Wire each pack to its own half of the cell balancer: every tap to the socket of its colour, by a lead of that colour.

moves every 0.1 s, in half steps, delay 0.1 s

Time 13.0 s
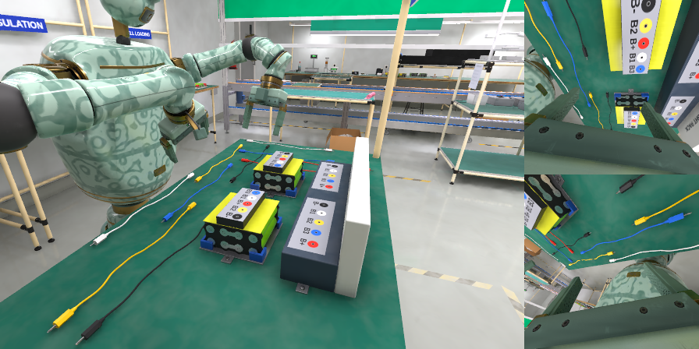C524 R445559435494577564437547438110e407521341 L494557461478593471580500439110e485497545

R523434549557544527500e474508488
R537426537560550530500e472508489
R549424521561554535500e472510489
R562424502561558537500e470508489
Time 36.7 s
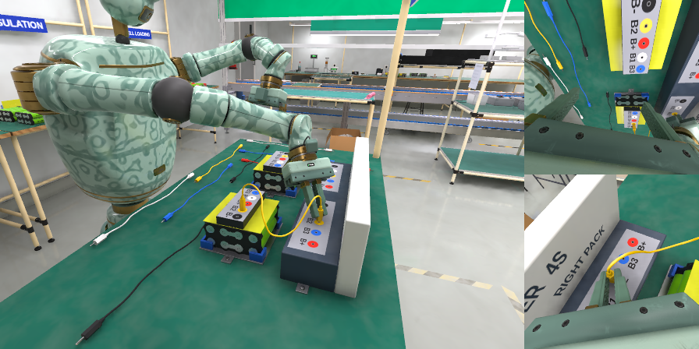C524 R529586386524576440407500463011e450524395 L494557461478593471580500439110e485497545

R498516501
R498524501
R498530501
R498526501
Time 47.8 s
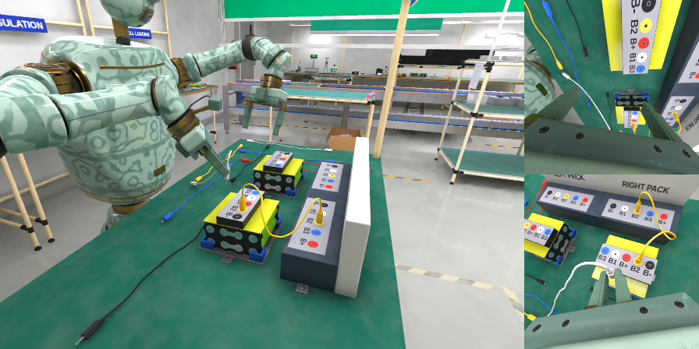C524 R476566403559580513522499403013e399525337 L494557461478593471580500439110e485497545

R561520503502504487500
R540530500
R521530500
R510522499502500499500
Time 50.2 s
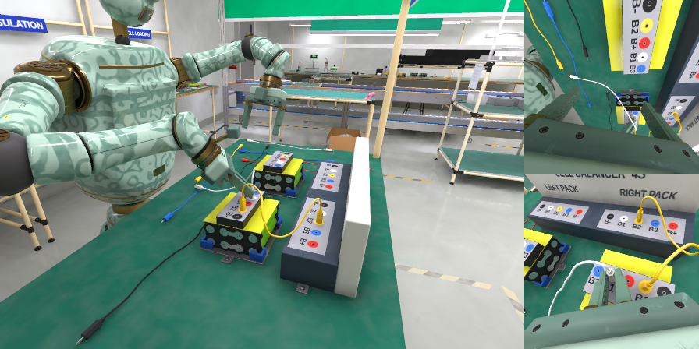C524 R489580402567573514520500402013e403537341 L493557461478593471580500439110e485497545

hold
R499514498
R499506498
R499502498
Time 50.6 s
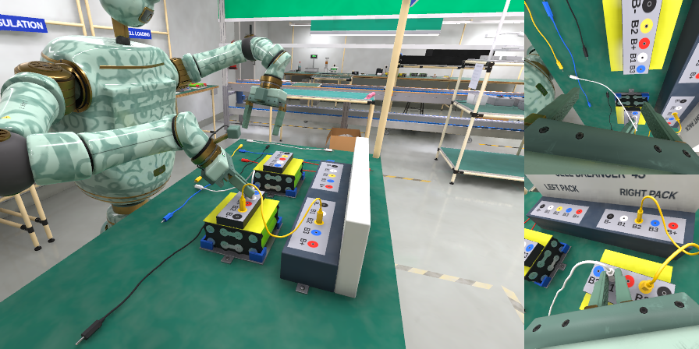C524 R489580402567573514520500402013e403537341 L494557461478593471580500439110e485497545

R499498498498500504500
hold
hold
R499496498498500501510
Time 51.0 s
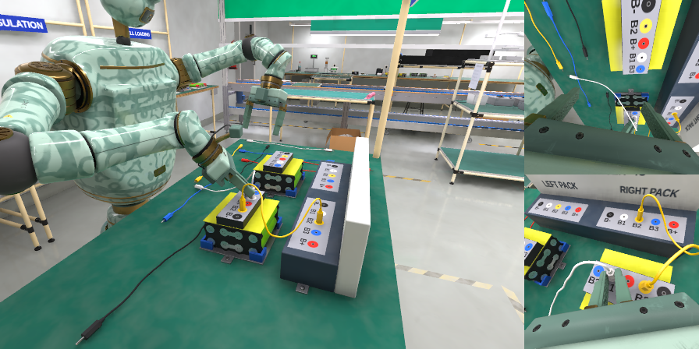C524 R489580402565574514520500402013e404537341 L494557461478593471580500439110e485497545

R499496498498500501507
hold
hold
hold
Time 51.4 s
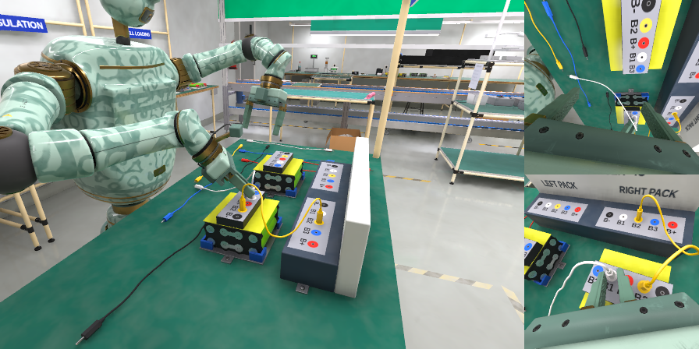C524 R489579402565575513520500402020e404536341 L494557461478593471579500439110e485497545

hold
R492476499
R482450497
R472426495
R464412491
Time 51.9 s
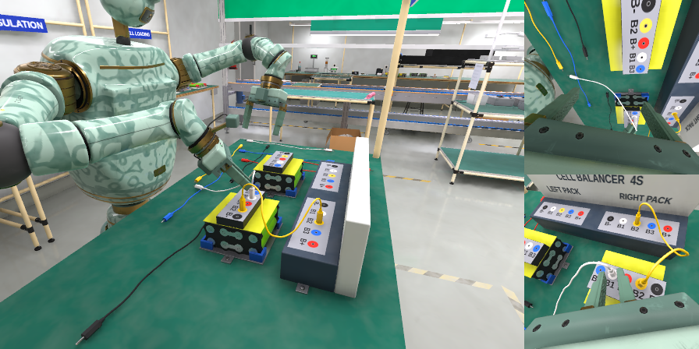C524 R486572402565575513520500402020e403533340 L494557461478593471580500439110e485497545

R452414481499502508500
R439428468499504517500
R428444453497508524500
R424456444496514529500
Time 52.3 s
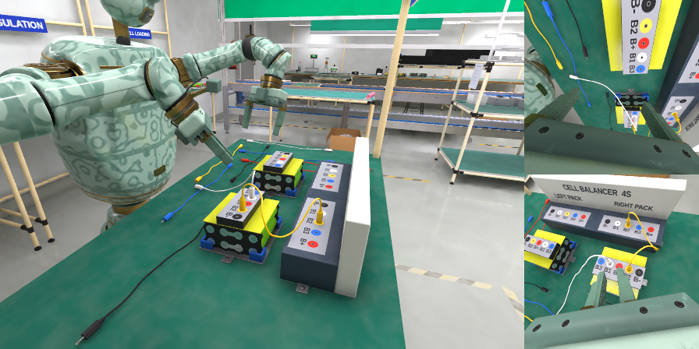C524 R475555396559580511518500402020e396522336 L494557461478593471579500439110e485497545

R421462441496518532500
R421462441497520534500
R421462441499522533500
R421466441499520533500
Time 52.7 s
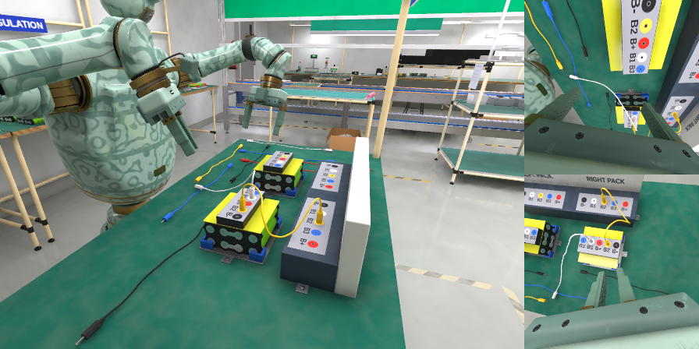C524 R458546383540592502505500400020e385514334 L494557461478593471580500439110e485497545

R418474438500520531500
R417484440502520530500
R426502447501516523500
R441520456500510516500
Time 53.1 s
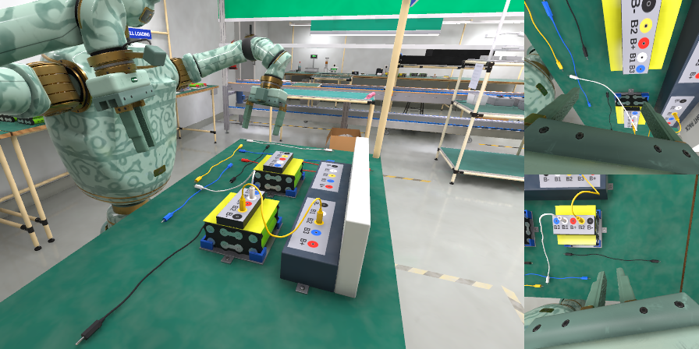C524 R441542370520598499490501400020e373511334 L494557461478593471580500439110e485497545

R458530470
R476528484
R488516492
hold
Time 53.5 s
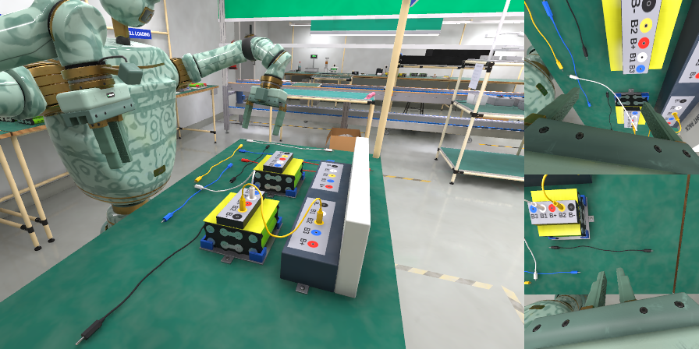C524 R433547365515599498487500401020e363515334 L494557461478593471580500439110e485497545

R500500500
hold
hold
hold
L476510500497500503460
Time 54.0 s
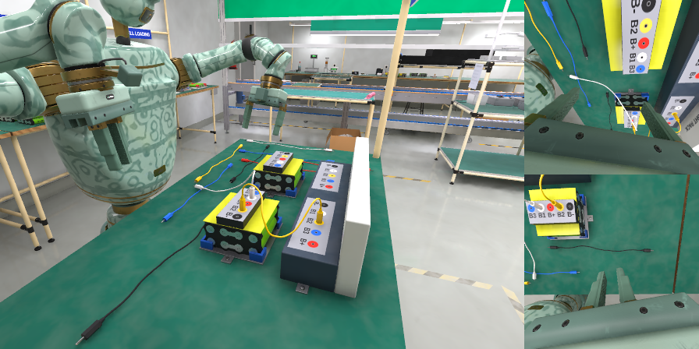C524 R433547364515599498487500401020e363516334 L494557461478593471580500439110e485497545

L452524499494500505460
L429534500483500511460
L415540499476502518460
L425536498477512519462
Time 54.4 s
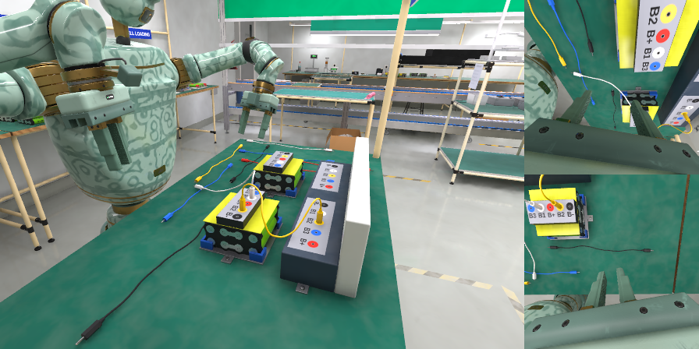C524 R433548364515599498487500401020e363516334 L484562461474590466579500439070e485501550

L441528498482524516500
L456520498486530512500
L469514500491534511500
L474512501494536508500
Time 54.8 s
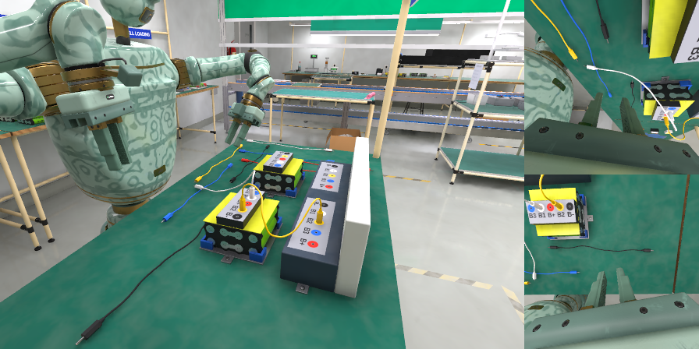C524 R433547364515599498487500401020e363516334 L471568460458581459569500428032e486511553

L476512500495536507500
L476512500495534510500
L476510500495536510500
L476510500495536507500
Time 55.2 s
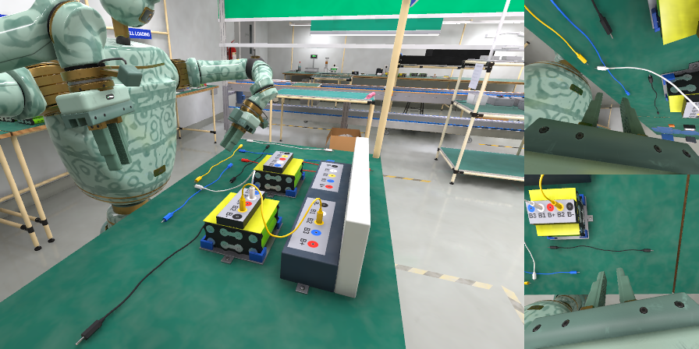C524 R433547364515599498487500401020e363516334 L466571460443576469547500412032e488517548

L476512500498536507500
L476514500498536507500
L477514498498536504500
L476514500500536503500
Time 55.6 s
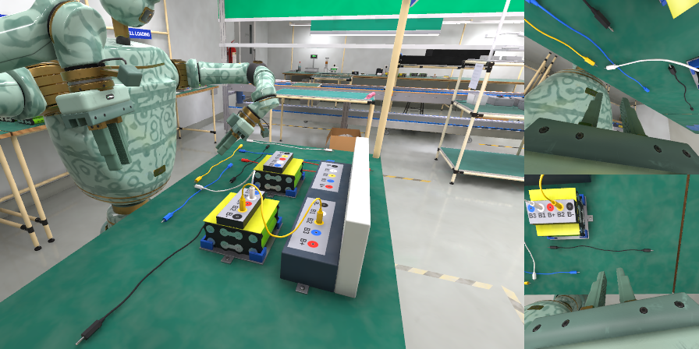C524 R433547364515599498487500401020e363516334 L460574460432572485521500402032e490521539

L476512500500536503500
L476514500501536502500
L477516501500536500500
L479516500500536500500e498518454
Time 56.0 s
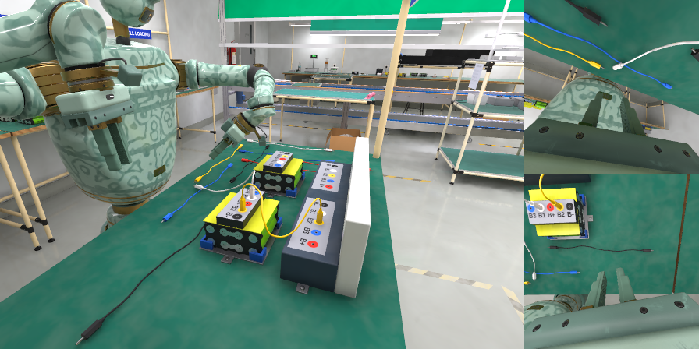C524 R433547364515599498487500401020e363516334 L455577460429571505493500400032e491523528

L479514500500536500500e495528454
L479516500499536498500e494534453
L479518500499536498500e492536457
L479520500500536500500e489538454
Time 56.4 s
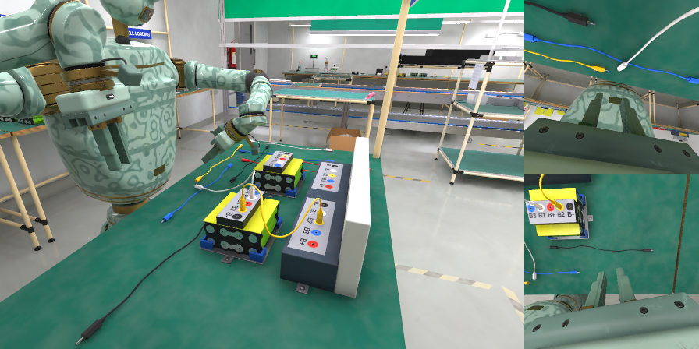C524 R433548364515599498487500401020e363515334 L451581460433571524466500406032e490528518

L479522500500536500500e486542456
L476526500500532500500e485538460
L476530500500526500500e486528468
L479530500499516498500e489524478
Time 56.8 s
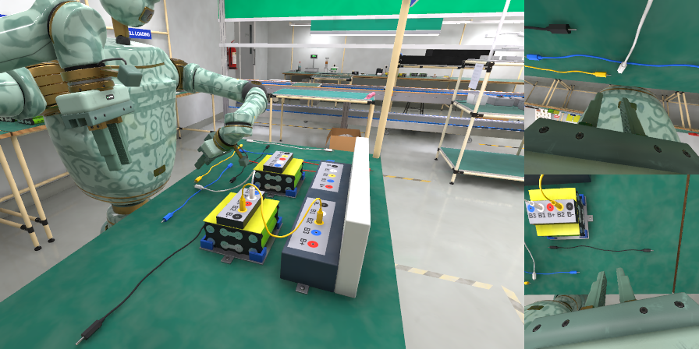C524 R433547364515599498487500401020e363515334 L446586460442571541443500418032e488537508

L483528501
L491516502500500500500
L496506501
hold
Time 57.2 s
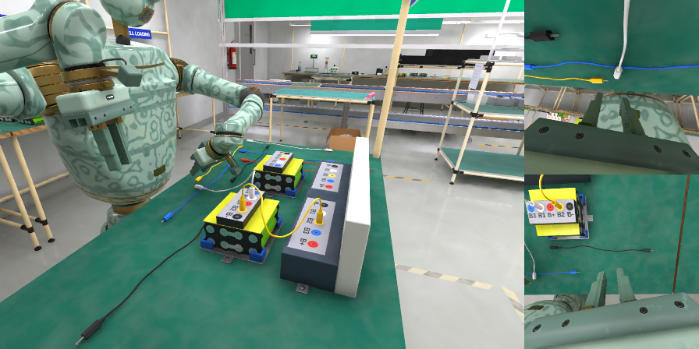C524 R433548364515599498487500401020e363515334 L443592460445571544437500423032e486541505

hold
hold
L502516499500496500490
L502534499500492500500
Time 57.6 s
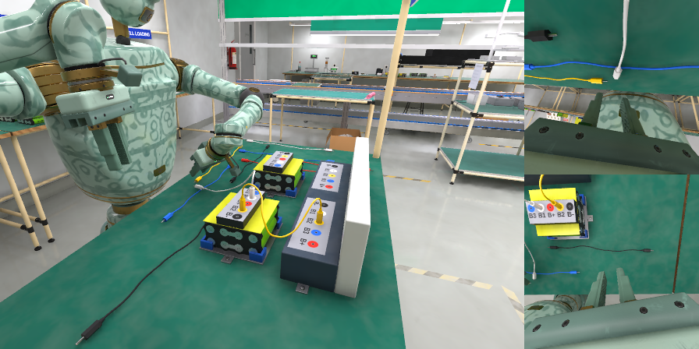C524 R433547364515599498487500401020e363515334 L443592459445571544437500422032e486541505

L500544500500492500500
L500546500499492498500
L500540500499494498500
L500532500
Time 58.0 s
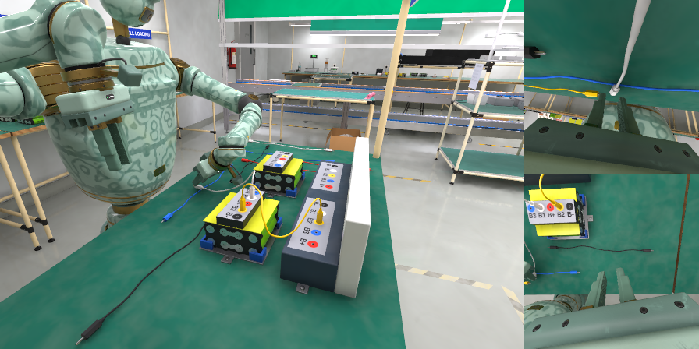C524 R433548364515599498487500401020e363515334 L443602459442571541442500418022e484548507

L500522500
L500512500
L498508501
L498508501500500500478
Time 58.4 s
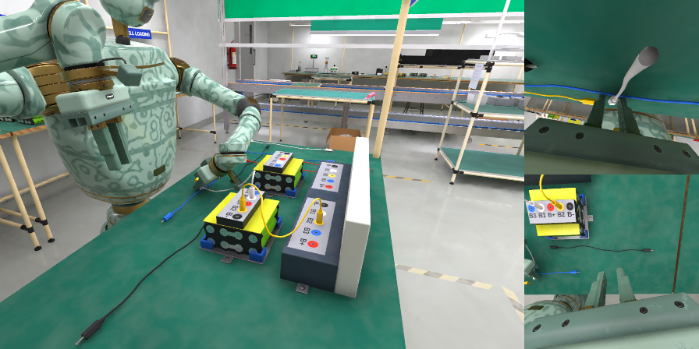C524 R433547365515599498487500401020e363515334 L443606459442571541443500418022e483550507

hold
R500500500 L498508501499500498500
hold
hold
hold
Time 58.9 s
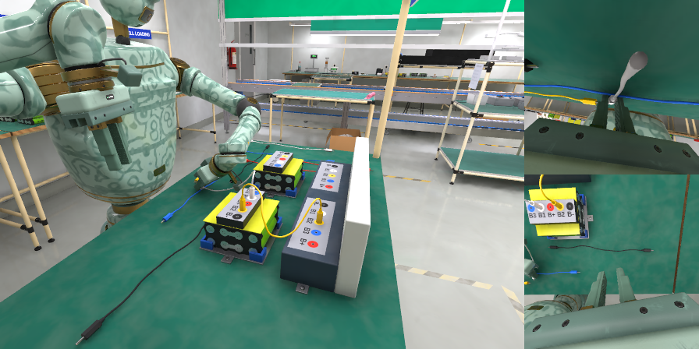C524 R433548365515599498487500401020e363515334 L443606459442571541442500418012e483550507

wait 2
L500484500e501496504
L502456499e510476502
L509424492497502497500e517448496
L521406485496506493500e519428489
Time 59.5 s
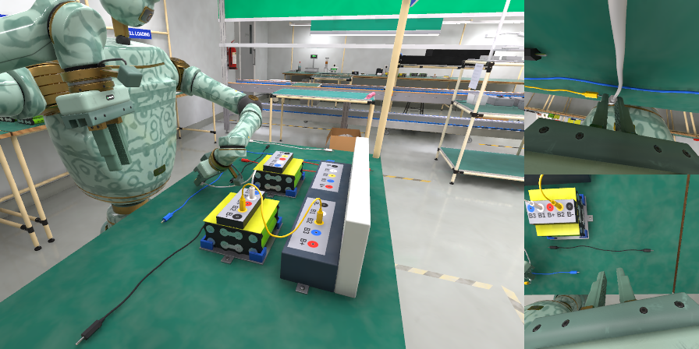C524 R433548364515599498487500401020e363515334 L444599459443571540443500418012e484548507

L536406474491510487500
L546418468486512483500
L553430463483514480500
L558440461481516477500
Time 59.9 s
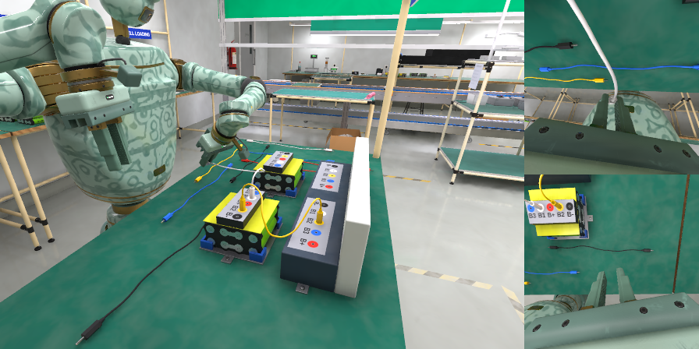C524 R433548364515599498487500401020e363515334 L452580453454581537437500423012e487532504

L561448458479518476500e497458481
L562454455478518477500
L563460454476518478500
L566464454475516477500
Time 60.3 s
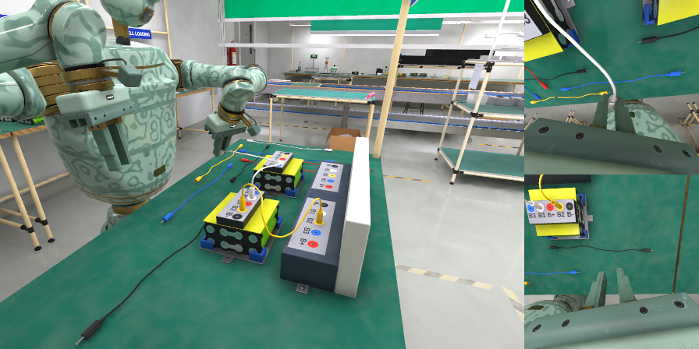C524 R433548364515599498487500401020e363516334 L466569443473592528427500432012e487521500

L568468453475516477500
L568470453475516480500e495512488
L568472453473518481500
L569474452473518481500
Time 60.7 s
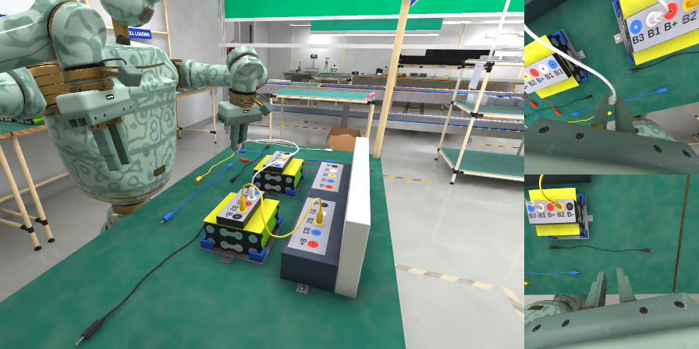C524 R433548364515599498487500401020e363515334 L481561433491599513419500442012e486520497

L571474450470518481500
L569474452469516482500
L569474452470516483500e490538482
L569474452470516483500
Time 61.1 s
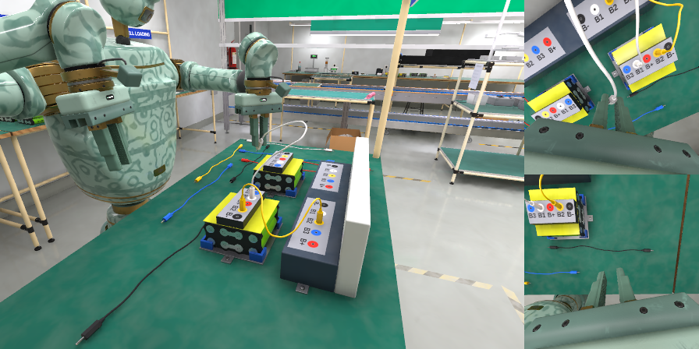C524 R433548364515599498487500401020e363515334 L496555422504600491412500453012e485525494

L571474450469516485500
L570474453470516486500
L569476452470516486500
L571476450467516486500
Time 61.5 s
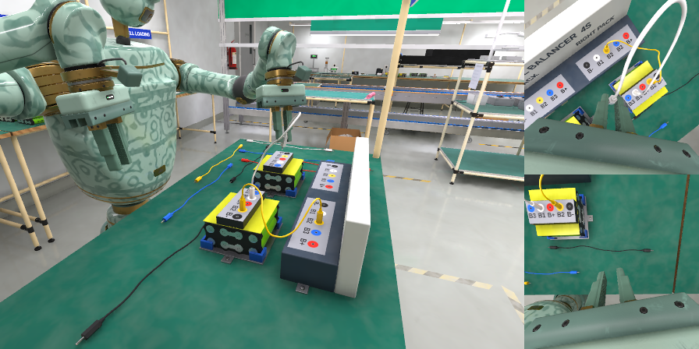C524 R433548364515599498487500401020e363516334 L511549411511595470406499465012e482529489

L575476446467516489500
L577484445468516490500
L566520454474512491500
L550558466478506493500
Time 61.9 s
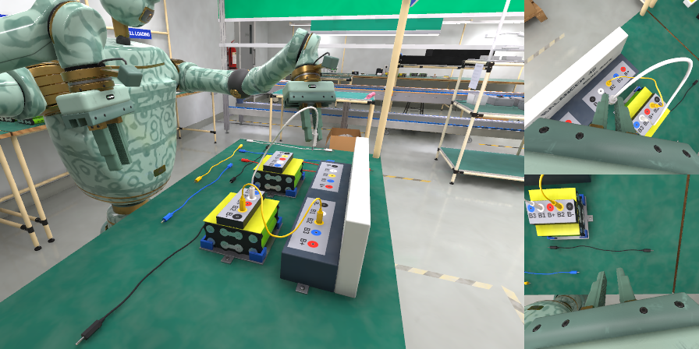C524 R433548364515599498487500401020e363516334 L527546400511585448403499477012e478524483

L530586482485502495500
L512598495
L501594502
L497584500
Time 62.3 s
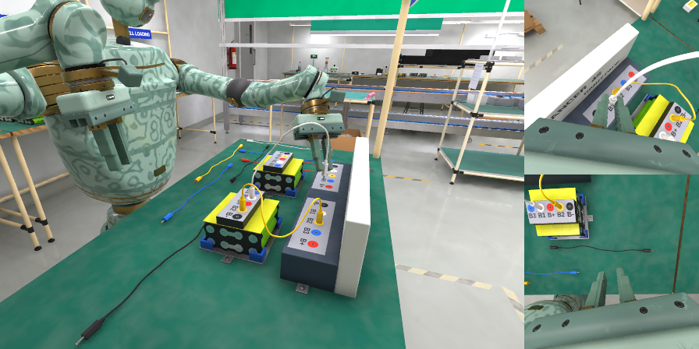C524 R433548364515599498487500401020e363516334 L532564397512580441402500479012e477531482

L497568500
L498552501
L498536501
L500522500
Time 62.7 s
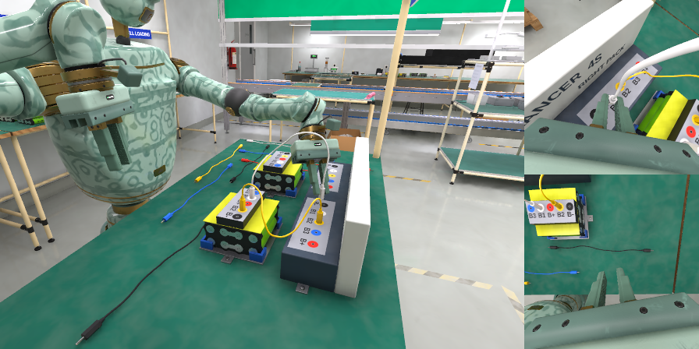C524 R433548364515599498487500401020e363516334 L532578397513580441402500479012e476538482

L500512500
hold
L498500501
hold
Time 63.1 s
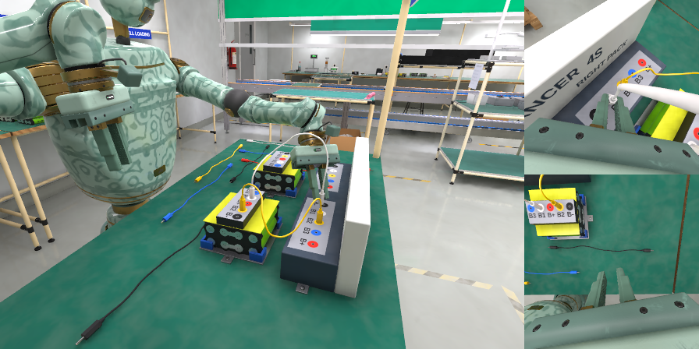C524 R433548364515599498487500401020e363516334 L532581397513580441402500479012e475539482

hold
hold
L502498496
L503500492
L502504493
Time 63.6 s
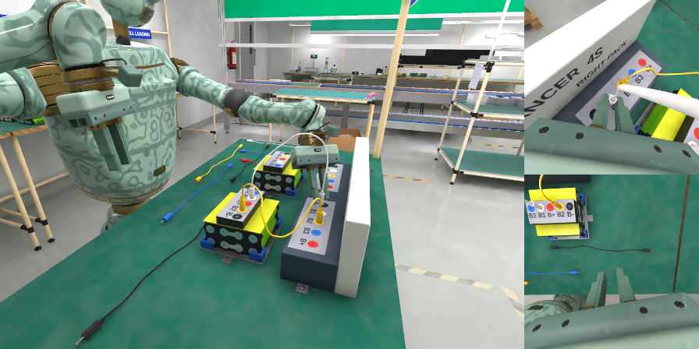C524 R433548364515599498487500401020e363516334 L532581396513580441402500479012e475538481

L500506494
L500516500e491486487
L498524501
L498518501
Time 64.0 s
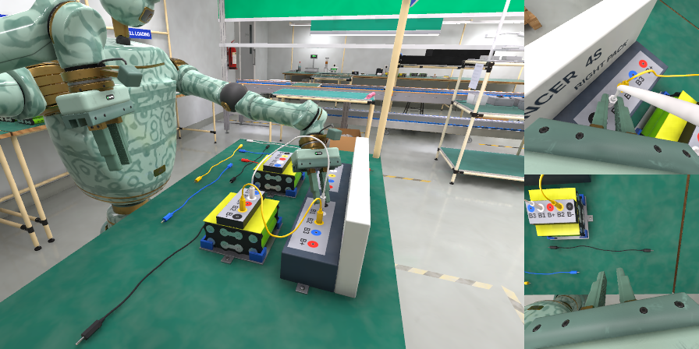C524 R433548364515599498487500401020e363515334 L533583395513580441402500479012e472534477

hold
L497504503501502502500e501508504
Le502508506
hold
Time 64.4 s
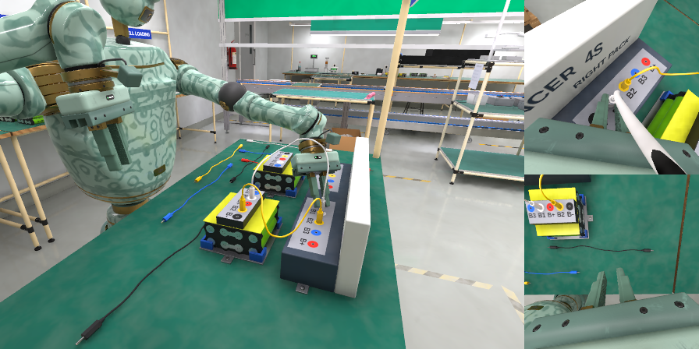C524 R433548364515599498487500401020e363515334 L533585395513579440402501479012e472534476

hold
hold
hold
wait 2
L497502503500500500500
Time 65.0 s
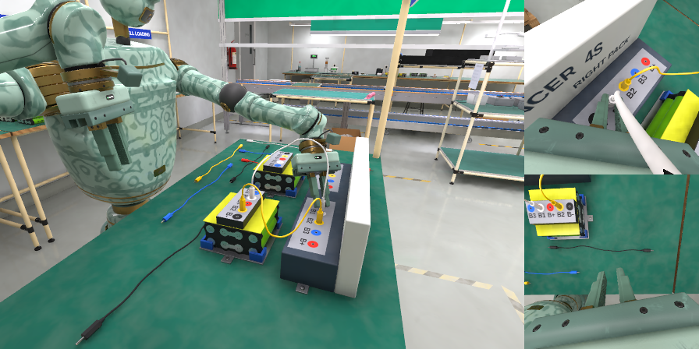C524 R433548364515599498487500401020e363516334 L533585395513579440402500480012e472534476

L497502503490500498500
L497502505479500497500
L495504507480500498500
L495508507
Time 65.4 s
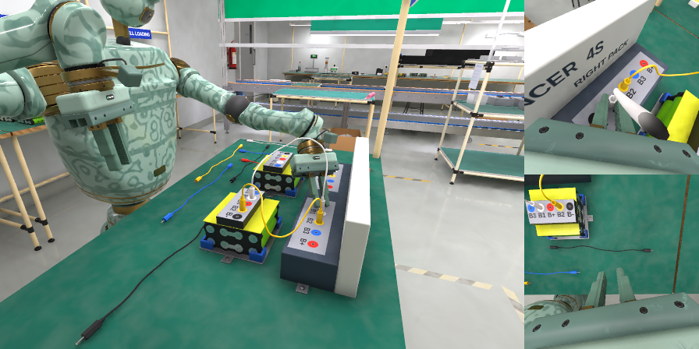C524 R433548364515599498487500401020e363516334 L533585395515573433402500479013e475545484

L494514505
L494516505
L494524505
L495536507
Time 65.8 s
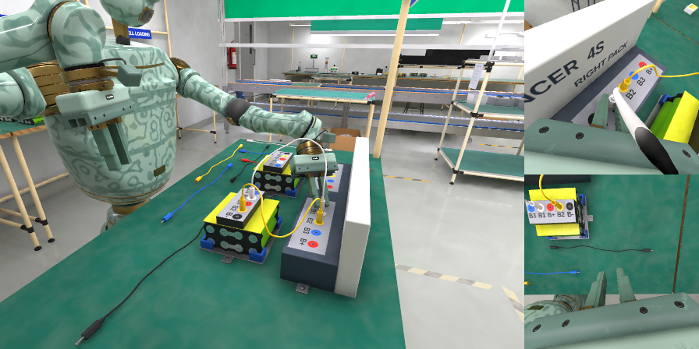C524 R433548364515599498487500401020e363516334 L533585395515571431402501479012e475548487

L495542507
L495544507
hold
L495544507
